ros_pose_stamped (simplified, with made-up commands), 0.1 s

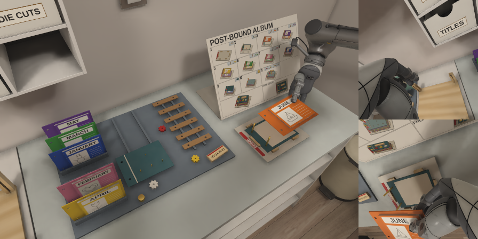R 324 -587 912, -16 98 -10, 6 -9 -99, 0, tips 17 42 134, 24 59 136, 6 58 135, -12 56 132. L 673 250 1167, 0 0 -100, -100 0 0, 104, tips 9 10 133, 25 -112 135, 7 -113 135, -11 -113 131. Base. Camera 280 118 1473, 40 -54 -74, -81 -59 0
right_pose: {position: {x: 0.3243, y: -0.5873, z: 0.9122}, orientation: {x: -0.738, y: -0.075, z: 0.038, w: 0.670}}
right_gripper: {position: 0.0000}
right_thumb: {thumb_x: 0.0172, thumb_y: 0.0421, thumb_z: 0.1341}
right_index: {index_x: 0.0244, index_y: 0.0588, index_z: 0.1356}
right_middle: {middle_x: 0.0057, middle_y: 0.0578, middle_z: 0.1348}
right_ring: {ring_x: -0.0116, ring_y: 0.0564, ring_z: 0.1317}
left_pose: {position: {x: 0.6730, y: 0.2496, z: 1.1665}, orientation: {x: 0.707, y: -0.707, z: -0.001, w: 0.000}}
left_gripper: {position: 0.1037}
left_thumb: {thumb_x: 0.0088, thumb_y: 0.0099, thumb_z: 0.1331}
left_index: {index_x: 0.0249, index_y: -0.1125, index_z: 0.1348}
left_middle: {middle_x: 0.0065, middle_y: -0.1125, middle_z: 0.1353}
left_ring: {ring_x: -0.0113, ring_y: -0.1132, ring_z: 0.1313}
base: {forward: 0.0000, left: 0.0000, turn_left: 0.000}

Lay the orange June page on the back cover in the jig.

right_pose: {position: {x: 0.3295, y: -0.5892, z: 0.9030}, orientation: {x: -0.738, y: -0.075, z: 0.039, w: 0.670}}
right_thumb: {thumb_x: 0.0182, thumb_y: 0.0821, thumb_z: 0.1121}
right_index: {index_x: 0.0199, index_y: 0.0328, index_z: 0.1217}
right_middle: {middle_x: 0.0057, middle_y: 0.0470, middle_z: 0.1287}
right_ring: {ring_x: -0.0113, ring_y: 0.0526, ring_z: 0.1303}
left_pose: {position: {x: 0.6732, y: 0.2495, z: 1.1664}, orientation: {x: 0.707, y: -0.707, z: -0.001, w: 0.000}}
base: {forward: 0.0001, left: -0.0001, turn_left: 0.000}
